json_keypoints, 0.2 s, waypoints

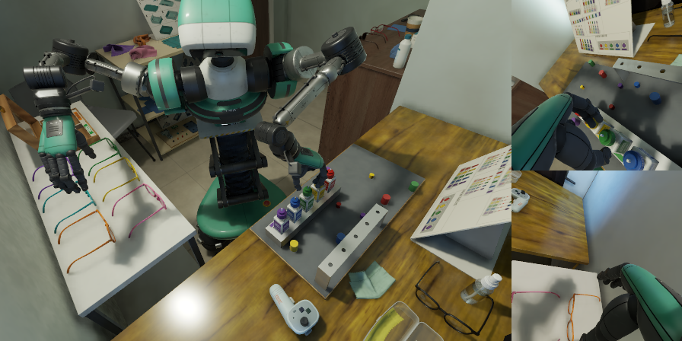R 443 -398 277, 0 0 -100, 100 0 0, 96, tips 15 -12 123, 21 106 124, 4 106 125, -13 107 122, -28 104 102. L 530 159 151, 0 0 -100, 7 -100 0, 39, tips 15 -20 124, 24 -74 125, 6 -73 125, -10 -40 66, -22 -40 59. Base. Camera 987 -66 706, -70 12 -70, 22 97 -5
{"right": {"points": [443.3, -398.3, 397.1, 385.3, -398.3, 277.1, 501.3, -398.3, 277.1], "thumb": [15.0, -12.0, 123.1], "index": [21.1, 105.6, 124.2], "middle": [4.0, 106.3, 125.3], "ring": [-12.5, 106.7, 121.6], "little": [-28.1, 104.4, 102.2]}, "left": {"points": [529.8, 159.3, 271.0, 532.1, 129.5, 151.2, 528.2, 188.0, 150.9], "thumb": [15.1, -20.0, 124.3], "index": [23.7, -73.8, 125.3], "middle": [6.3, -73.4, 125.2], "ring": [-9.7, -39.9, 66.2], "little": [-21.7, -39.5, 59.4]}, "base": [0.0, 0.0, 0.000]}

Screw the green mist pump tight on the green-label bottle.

{"right": {"points": [443.6, -398.3, 396.8, 385.6, -398.3, 276.8, 501.6, -398.3, 276.8]}, "left": {"points": [531.0, 159.6, 254.8, 531.7, 138.8, 134.9, 529.1, 178.4, 134.6], "thumb": [15.0, -28.6, 124.3], "index": [23.6, -65.2, 125.3], "middle": [6.3, -64.9, 125.1], "ring": [-10.4, -40.2, 65.7], "little": [-21.5, -39.5, 59.4]}, "base": [-0.1, 0.0, 0.000]}
